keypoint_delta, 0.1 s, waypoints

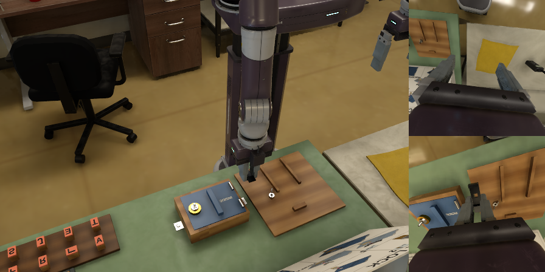R 102 747 624, 0 100 0, 94 0 35, 20. L 455 494 763, 0 100 0, 95 0 30, 94. Base. Camera 818, -1 70 72, 100 2 0

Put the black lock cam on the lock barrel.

R456473468515500517480500485 L500500500500501501500501501 B500500500
